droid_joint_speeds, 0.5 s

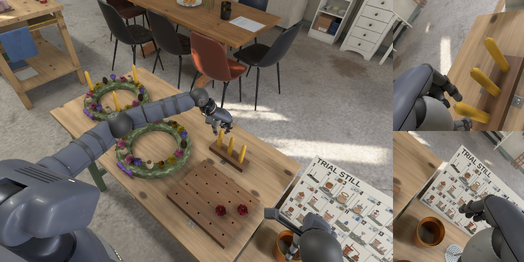R joints 91 82 -66 120 80 -83 37, 469 -363 216, 0 0 -100, 100 0 0, 96, tips 15 -12 123, 21 106 124, 4 106 125, -13 107 122, -28 104 102. L joints 82 16 -68 51 76 -63 -8, 734 75 95, 0 0 -100, -78 63 0, 15, tips 15 -26 124, 15 -68 125, 7 -43 74, -10 -40 66, -22 -39 59. Torso joints 650. Base. Camera 104 -287 869, 53 42 -73, 65 -76 4

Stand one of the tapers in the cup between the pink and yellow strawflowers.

[0.00, 0.00, 0.00, 0.00, 0.00, 0.00, 0.00, 0.00, 0.000, 0.000, 0.000, 0.000, 0.000, 0.000, 0.000, 0.000, 0.000, 0.000, 0.000, 0.000, 0.000, 0.000, 0.000, -0.01, 0.00, 0.00, 0.00, 0.00, 0.01, 0.00, 0.85, 0.000, 0.001, 0.000, 0.001, 0.000, 0.001, -0.002, 0.000, 0.000, 0.000, 0.000, 0.002, 0.000, 0.000, 0.000, 0.000, 0.000, 0.000, 0.000]
